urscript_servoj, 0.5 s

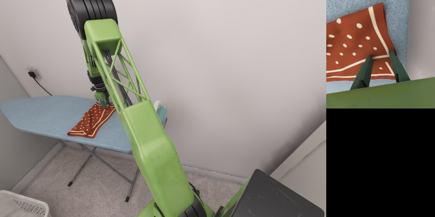R joints 10 40 101 0 38 -47, 851 -139 885, 0 0 -100, 59 -81 0, 42. Torso joints 580. Base. Camera 1 134 1513, 55 -55 -63, -71 -71 0
servoj([0.1753, 0.6997, 1.7699, 0.0048, 0.6711, -0.8139])
rq_move(152)
set_torso([0.580])
set_base([0.000, 0.000, 0.0000])

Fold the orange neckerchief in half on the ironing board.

servoj([0.1730, 0.7062, 1.7807, 0.0039, 0.6518, -0.8108])
rq_move(187)
set_base([0.000, 0.000, 0.0002])
